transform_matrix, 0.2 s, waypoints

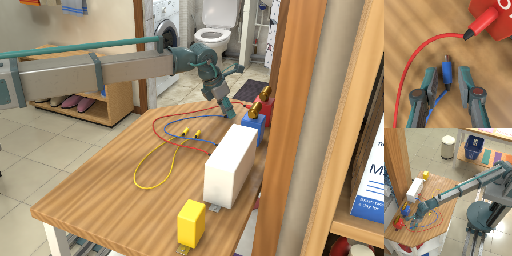R 640 692 24, 30 35 -89, 77 -64 1, 26. Base. Camera 946 -308 575, -34 79 -51, 91 41 2
matrix: 0.568 0.767 0.297 0.640 0.684 -0.641 0.348 0.692 0.458 0.006 -0.889 0.024; gripper: 0.026
base: 0.000 0.000 0.000

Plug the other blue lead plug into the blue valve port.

matrix: 0.568 0.767 0.297 0.642 0.684 -0.641 0.348 0.694 0.458 0.005 -0.889 0.020
